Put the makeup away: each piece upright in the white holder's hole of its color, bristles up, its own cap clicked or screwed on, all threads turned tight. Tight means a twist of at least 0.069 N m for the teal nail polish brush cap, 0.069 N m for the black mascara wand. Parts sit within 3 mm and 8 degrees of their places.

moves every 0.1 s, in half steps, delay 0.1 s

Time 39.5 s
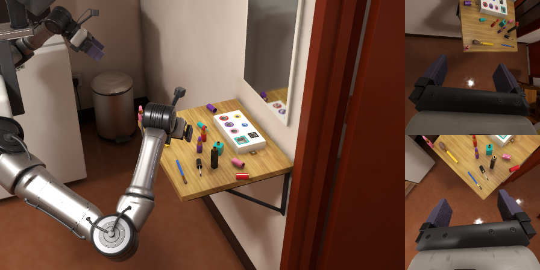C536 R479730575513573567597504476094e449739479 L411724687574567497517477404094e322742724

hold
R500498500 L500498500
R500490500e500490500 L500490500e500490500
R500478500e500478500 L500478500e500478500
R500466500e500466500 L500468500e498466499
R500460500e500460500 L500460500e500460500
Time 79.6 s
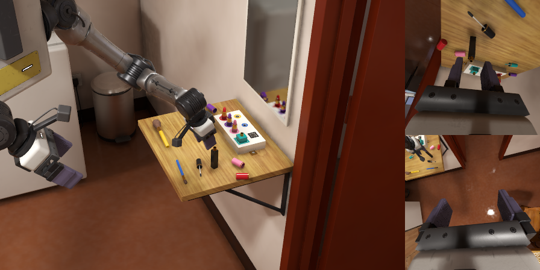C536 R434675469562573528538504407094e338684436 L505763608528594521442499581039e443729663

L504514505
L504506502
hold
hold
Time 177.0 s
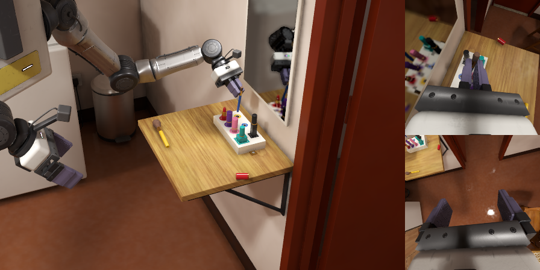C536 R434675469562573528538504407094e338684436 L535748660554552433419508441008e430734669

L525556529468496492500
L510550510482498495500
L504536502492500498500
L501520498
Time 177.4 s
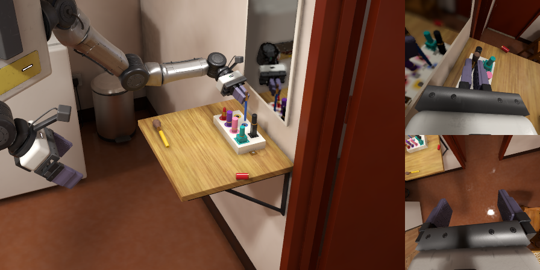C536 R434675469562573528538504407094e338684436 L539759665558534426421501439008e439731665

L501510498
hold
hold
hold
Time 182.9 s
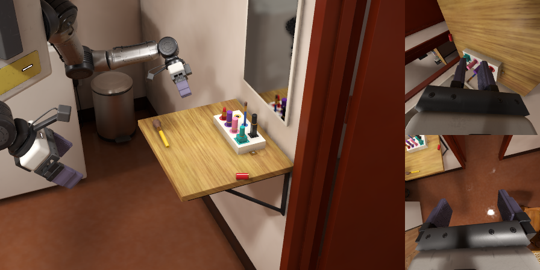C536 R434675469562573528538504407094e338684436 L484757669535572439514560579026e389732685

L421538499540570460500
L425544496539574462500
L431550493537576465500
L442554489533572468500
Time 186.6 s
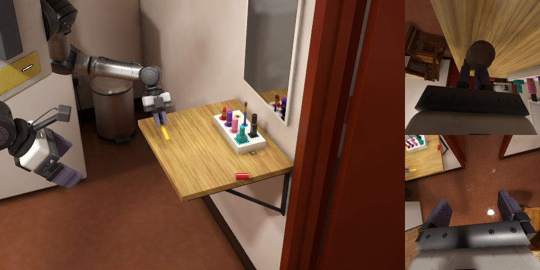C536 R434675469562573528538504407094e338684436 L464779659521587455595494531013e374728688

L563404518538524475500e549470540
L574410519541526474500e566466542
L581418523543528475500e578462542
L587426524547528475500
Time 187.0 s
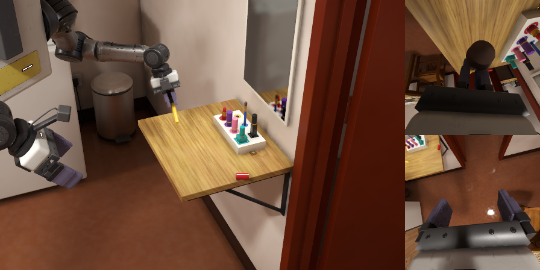C536 R434675469562573528538504407094e338684436 L474762662530592473595473513013e384721697

L593436525549528476500
L597446527553530478500
L600460529555530482500
L603474528559530484500
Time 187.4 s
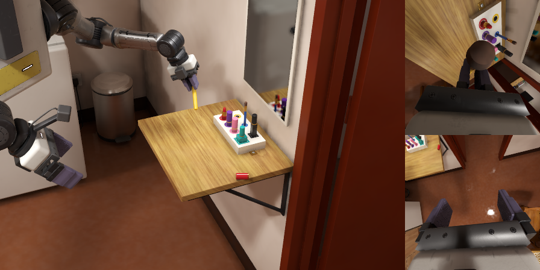C536 R434675469562573528538504407094e338684436 L496746668544590500588457477013e402711704

L604490526560530485500
L601508527563530488500
L593528525564526491500e592464481
L586548526563524493500e578496465
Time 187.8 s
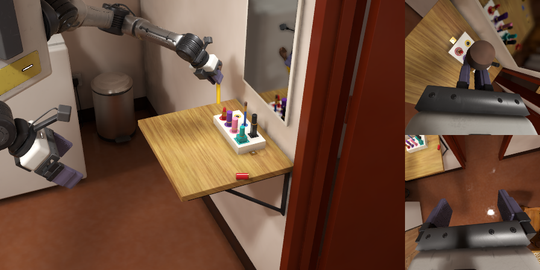C536 R434675469562573528538504407094e338684436 L515743673554581523576464446013e424698706

L568562521556520496500e556530455
L547570514547516498500
L527564505532512499500
L510552498518506501500
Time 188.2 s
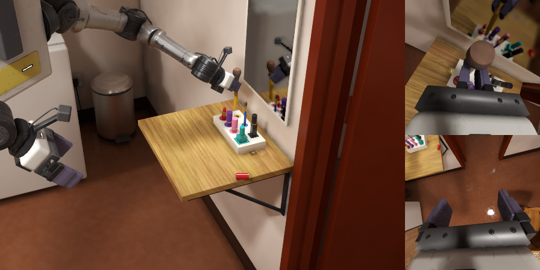C536 R434675469562573528538504407094e338684436 L531752678563563545565490424013e436702698

L501534498508502502500
L499520497
L500508500500500500500
hold
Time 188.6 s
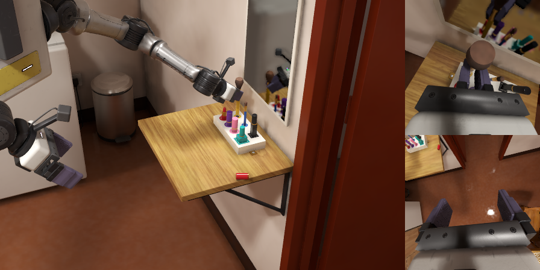C536 R434675469562573528538504407094e338684436 L534761679564557551562500421013e437707694

L498502499
hold
hold
hold
L500504500
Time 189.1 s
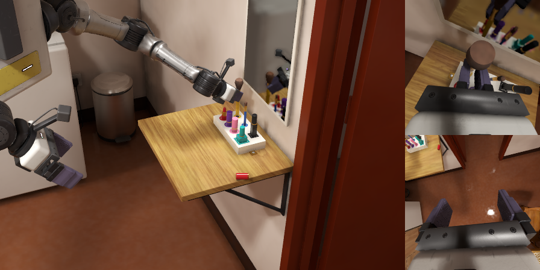C536 R434675469562573528538504407094e338684436 L534762679564557550562500421013e437708694

L502508501
L502514501
L500520500
L498528499
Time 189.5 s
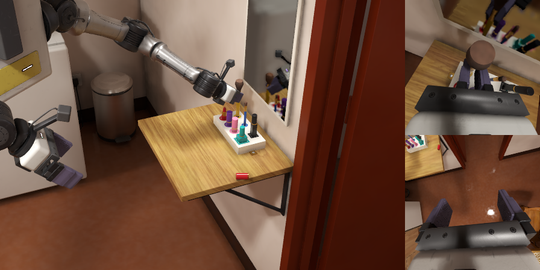C536 R434675469562573528538504407094e338684436 L534763679564557550562500421013e437709693

L500530500
L500526500
L500518500
L500510500
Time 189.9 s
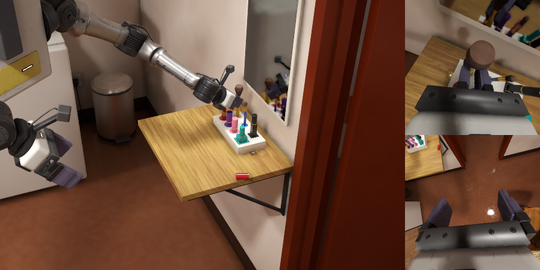C536 R434675469562573528538504407094e338684436 L534768679564557550562500421013e437712690

hold
hold
L500500500500500500520
hold
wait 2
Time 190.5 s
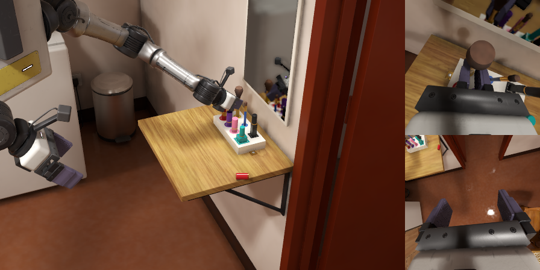C536 R434675469562573528538504407094e338684436 L534770679564557551562500421013e437713690

hold
hold
hold
hold
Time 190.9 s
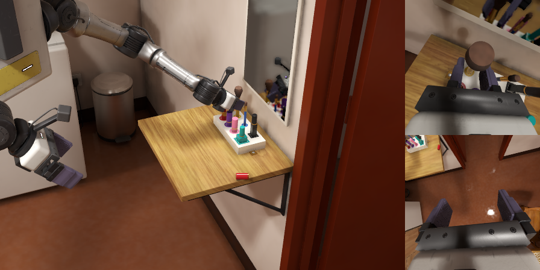C536 R434675469562573528538504407094e338684436 L534770679564557551562500421033e437713690

L494494494
L482486486
L469470472490494497500
L461452454472482489500
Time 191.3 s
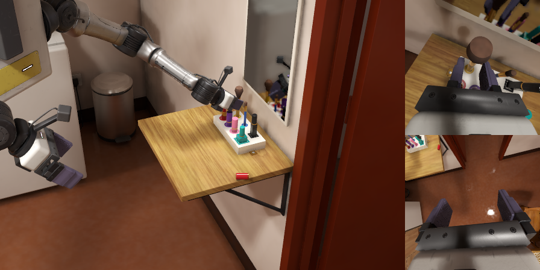C536 R434675469562573528538504407094e338684436 L531768677564558550562500421033e436712691

L462448436453468482500
L466458419441458480500e473546479
L473474406433452480500
L480486401433448480500
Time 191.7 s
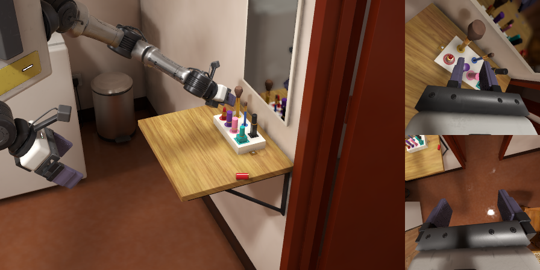C536 R434675469562573528538504407094e338684436 L524759663561566544576467444033e431715692

L487494402435444481500
L489500401436442484500
L490508400437442487500
L495514400439440490500
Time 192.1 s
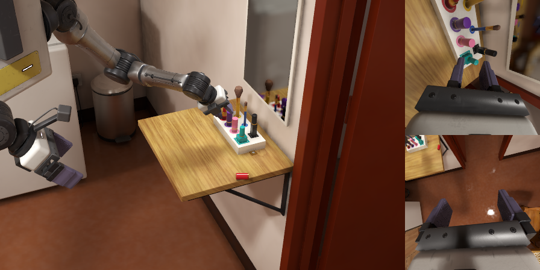C536 R434675469562573528538504407094e338684436 L521758642554577533582443500033e429731675

L497520399441438491500
L501522401443436492500
L502530403443436497500
L506534408444434499500
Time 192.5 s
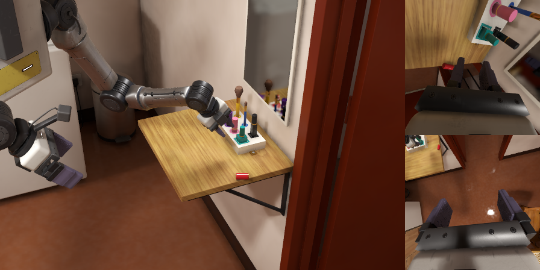C536 R434675469562573528538504407094e338684436 L521762621547586520565451558033e428743650

L510542413447432501500
L515550417450430505500
L519556431454436505500
L523558449461444504500
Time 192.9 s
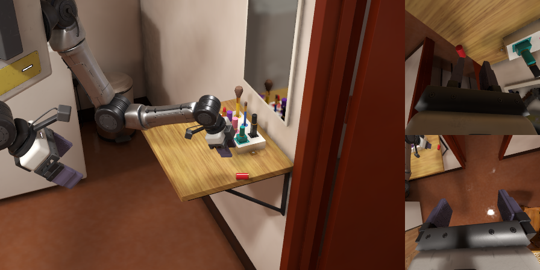C536 R434675469562573528538504407094e338684436 L523770605539592509532477592033e428746624

L521552470472458505500
L516538486484476505500
L513522498492488502500
L506512501
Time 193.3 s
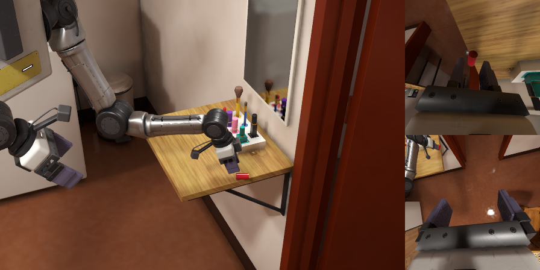C536 R434675469562573528538504407094e338684436 L527781597534594500501500600033e431743613

L504506502
hold
hold
hold
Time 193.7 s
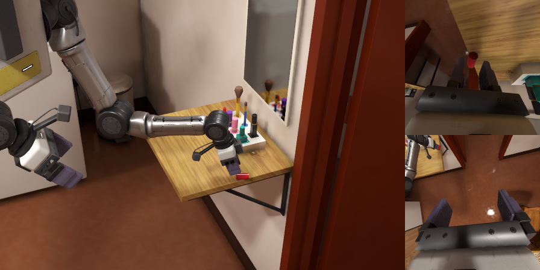C536 R434675469562573528538504407094e338684436 L528782598534594500500500600033e432743613

L504508500
L513518500
L522530501
L527536501500498500500
L522532501
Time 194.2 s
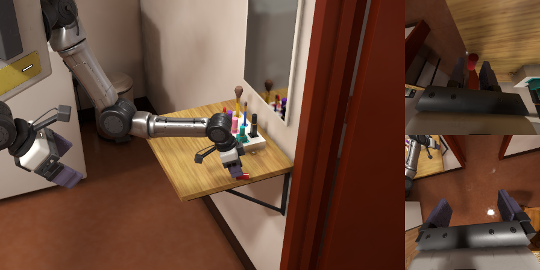C536 R434675469562573528538504407094e338684436 L531786598534594500500500600033e434742613

L513520500
L506510501
hold
L500500500
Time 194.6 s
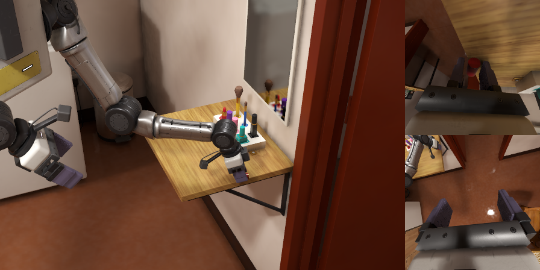C536 R434675469562573528538504407094e338684436 L534791598534594500499500600033e438740613

hold
L498500499500500500480
hold
hold
hold
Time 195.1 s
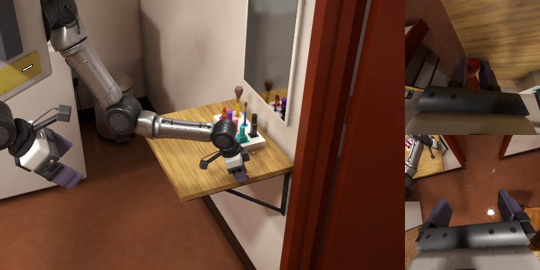C536 R434675469562573528538504407094e338684436 L534791598534594500499500600032e438740613

hold
hold
L500498500
L502484501
L501464503498498499490
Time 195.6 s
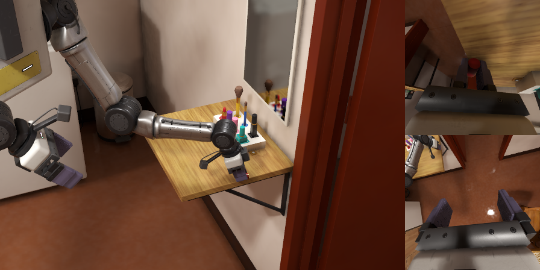C536 R434675469562573528538504407094e338684436 L534790598534594500499500600021e438740613

L501440512485480494500
L498424524471460491500
L494422545458448489500
L492428562454442489500e470510484
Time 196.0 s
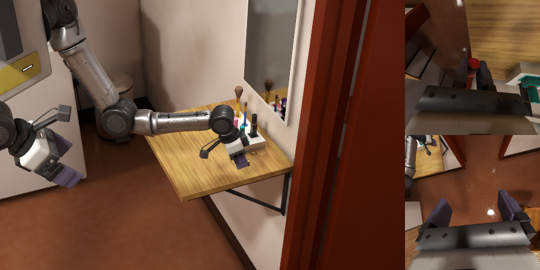C536 R434675469562573528538504407094e338684436 L534777601539592494481515597021e435741612

L489440576450440491500e474506484
L489448580448442495500
L488454586446444496500
L487458588445446498500
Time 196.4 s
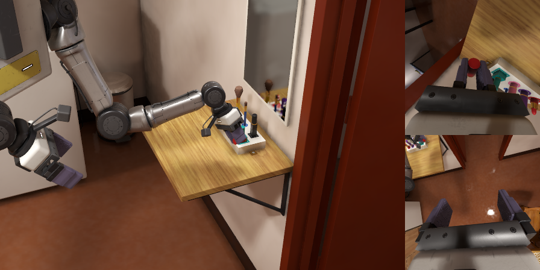C536 R434675469562573528538504407094e338684436 L531765617550584480447548569021e430743609

L486464590444448499500
L487468588442450503500
L488472591438452505500
L487476593437454507500
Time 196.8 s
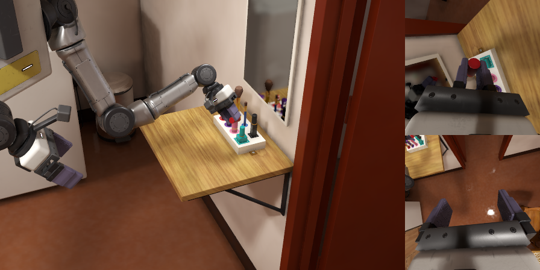C536 R434675469562573528538504407094e338684436 L528757636560573467429567520021e432742608

L487482593436456509500
L485488592434458512500
L486494590433460514500
L487500588430462517500
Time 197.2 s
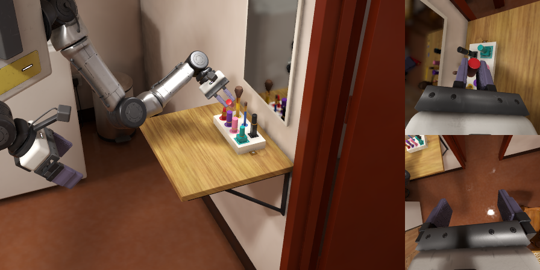C536 R434675469562573528538504407094e338684436 L525754655567559455426558466021e440738613

L487512584427464518500
L488522578429468519500
L489536558436476518500
L494542537449482516500
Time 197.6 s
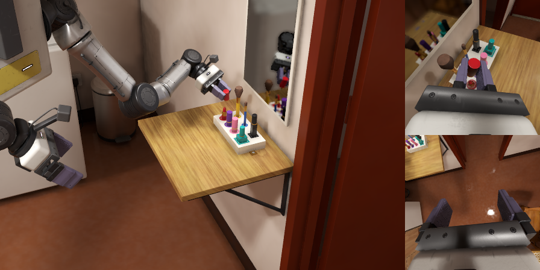C536 R434675469562573528538504407094e338684436 L522757672573541446435520427021e449733623

L496540516468488510500
L498532504486494506500
L499522502496498503500
hold
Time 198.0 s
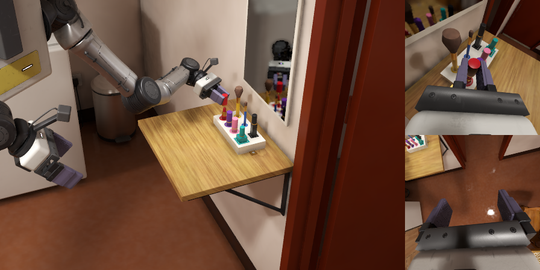C536 R434675469562573528538504407094e338684436 L522764675575534443440500420021e451732630

L500502500
L501502498
hold
hold
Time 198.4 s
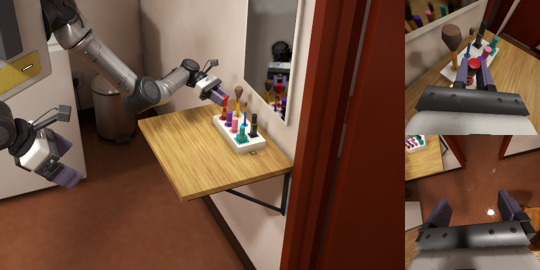C536 R434675469562573528538504407094e338684436 L522765675575534443440500420021e451732630

L500502500
L500508500
L500520500
L500528500
L500528500
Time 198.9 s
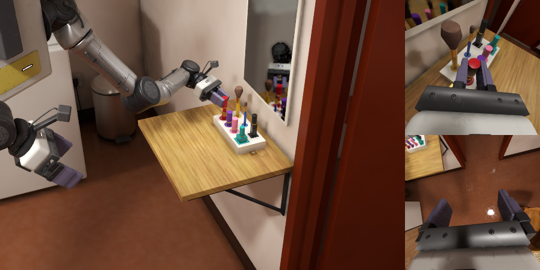C536 R434675469562573528538504407094e338684436 L522767675575534443440500420021e450733631

L500526500
L500520500
L500512500
hold
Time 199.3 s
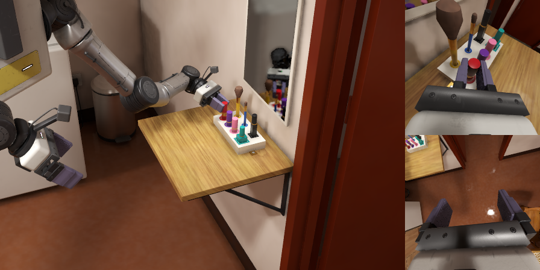C536 R434675469562573528538504407094e338684436 L522772675575534443440500420021e449734633

hold
hold
L500512500
L500524500e501500507
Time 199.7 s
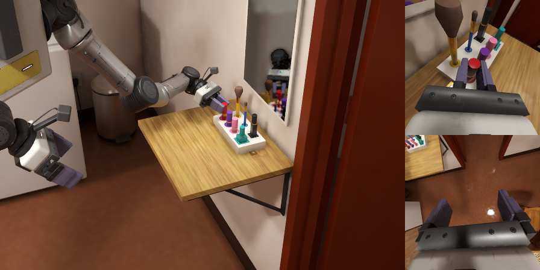C536 R434675469562573528538504407094e338684436 L522773675575534444440500420021e449734633

L497528501e501500512
L498528499
L496530498
hold
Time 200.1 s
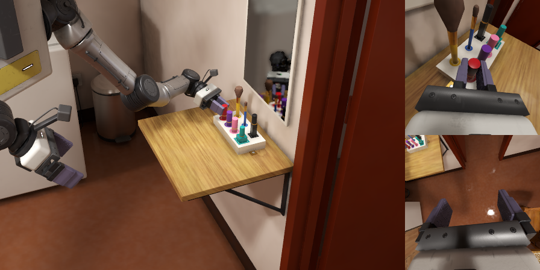C536 R434675469562573528538504407094e338684436 L522775676575532442439500421021e449733635

hold
L499526497
L499514497
L499502497
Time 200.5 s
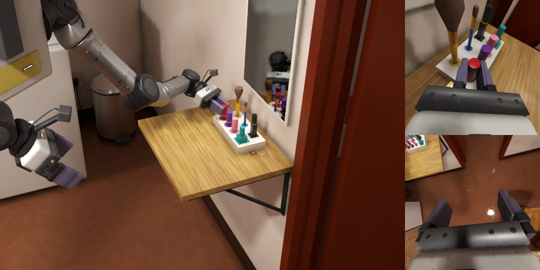C536 R434675469562573528538504407094e338684436 L522775676575532442439500421021e449733635

L499490497
L498482499
L502480501
L502486501
